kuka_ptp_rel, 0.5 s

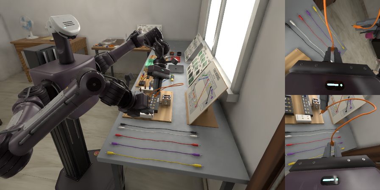R joints 91 53 -58 109 -73 14 55, 520 -81 265, 34 65 -68, 90 -1 43, 10. L joints 127 46 -101 100 -64 41 -50, 499 79 265, 8 -55 -83, -53 -73 44, 10. Torso joints 598. Base. Camera 711 -588 657, -34 79 -50, 92 39 -1

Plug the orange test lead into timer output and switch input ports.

R: PTP_REL {A1 1.36, A2 -2.65, A3 -2.07, A4 -3.21, A5 0.42, A6 5.27, A7 28.35}
R: GRIP(0.0)
L: PTP_REL {A1 1.85, A2 -6.60, A3 -4.38, A4 -5.75, A5 3.49, A6 -2.99, A7 -19.39}
L: GRIP(0.0)
